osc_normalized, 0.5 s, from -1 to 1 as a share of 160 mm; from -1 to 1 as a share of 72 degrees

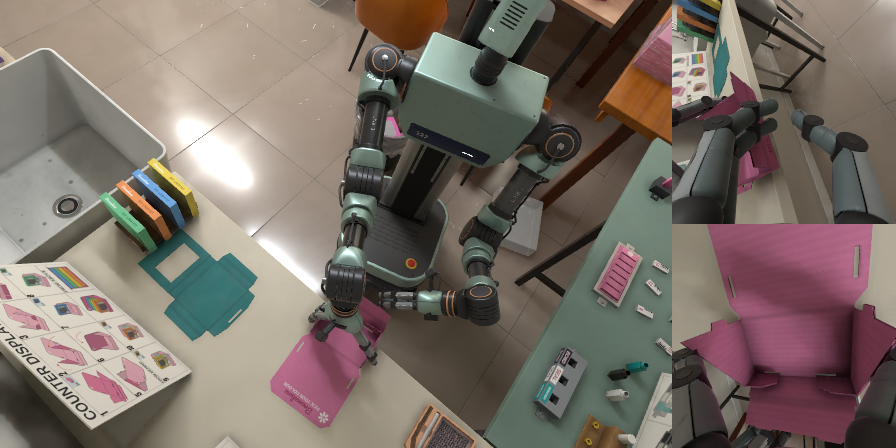R 705 -53 42, 18 20 -96, -27 -93 -24, 126, tips 0 -88 137, 12 88 137, -12 88 137. L 568 11 31, 14 -80 -58, -43 48 -76, 13, tips 0 16 145, 12 -14 147, -12 -14 147. Base. Camera 950 -100 1039, -46 -8 -89, -39 91 12

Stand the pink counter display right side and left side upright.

[0.000, 0.000, 0.000, 0.000, 0.000, 0.000, -1.00, 0.000, 0.000, 0.000, 0.000, 0.010, -0.004, 0.000, 0.000, 0.000, 0.113, -0.033, 0.056, 0.000, 0.001, -0.020, 0.80, 0.000, 0.000, 0.000, 0.000, 0.000, 0.000, 0.000, 0.000, 0.000, 0.000, 0.000, 0.000]
